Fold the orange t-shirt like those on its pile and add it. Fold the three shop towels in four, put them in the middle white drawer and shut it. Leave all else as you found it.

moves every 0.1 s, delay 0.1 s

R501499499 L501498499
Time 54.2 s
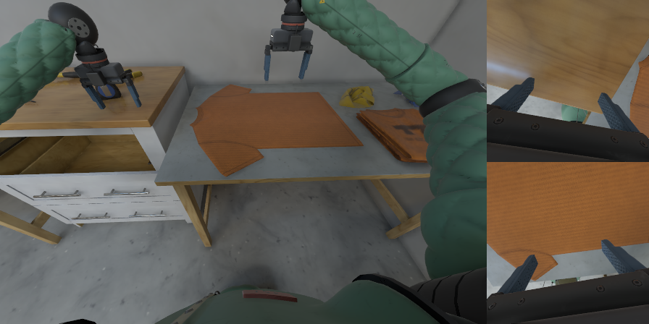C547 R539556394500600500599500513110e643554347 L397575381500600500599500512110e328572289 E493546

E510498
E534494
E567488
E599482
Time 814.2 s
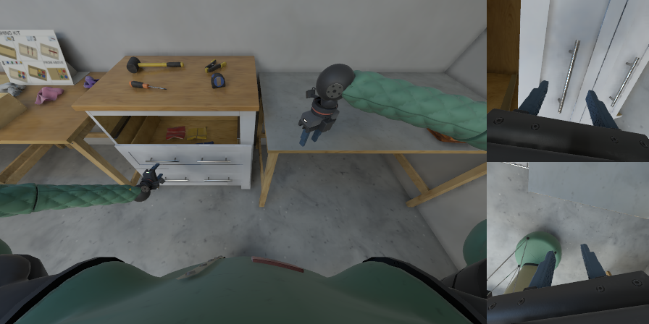C553 R564613351500600499591500542044e679572302 L375712387500538592500592462065e323592278 E500553

L505475466496501500500
L505474465495500500508
L505474465495500500500
L504480474496500500500e493484485
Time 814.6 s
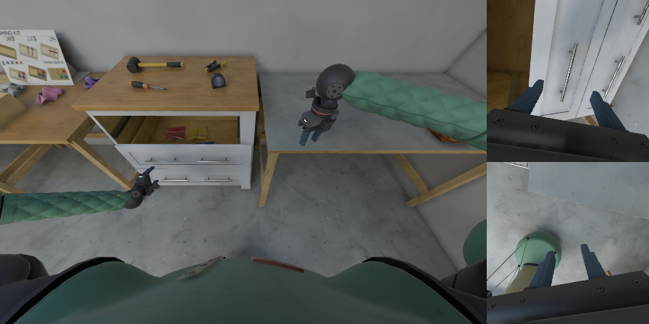C553 R564613351500600499591500542044e679572302 L377702372500544590500590456080e317583265 E500553

L502490487
hold
L501500500
hold
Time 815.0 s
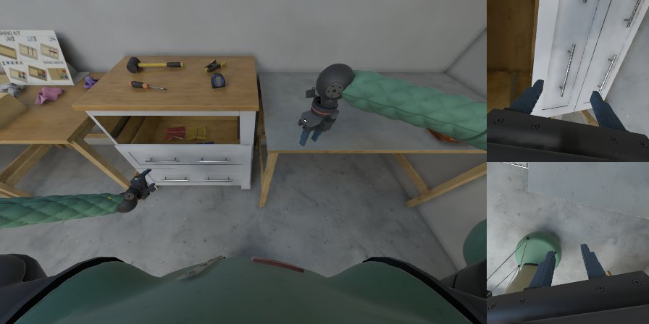C553 R564613351500600499591500542044e679572303 L377697366500547588500588453080e314577261 E500553

hold
hold
hold
hold
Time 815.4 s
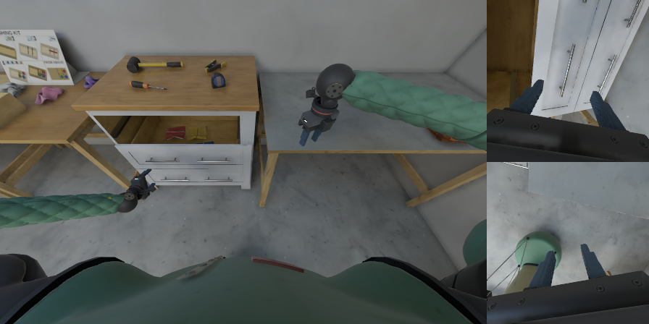C553 R564613351500600499591500542044e679572303 L378697366500547588500588453080e314578261 E500553

hold
hold
hold
hold
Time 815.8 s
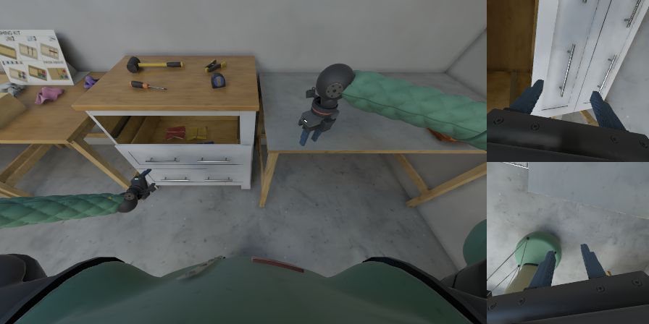C553 R564613351500600499591500542044e679572303 L378697366500547588500588453080e314578261 E500553

hold
hold
hold
hold
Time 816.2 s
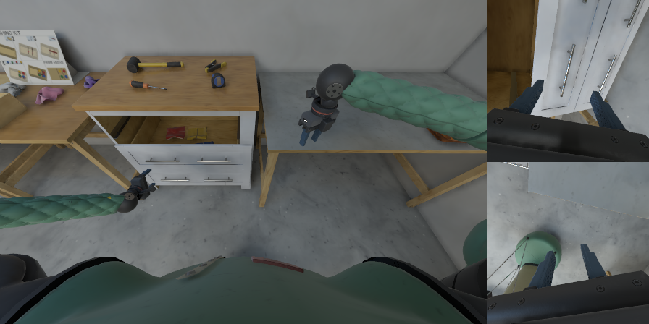C553 R564613351500600499591500542044e679572303 L378697366500547588500588453080e314578261 E500553

done
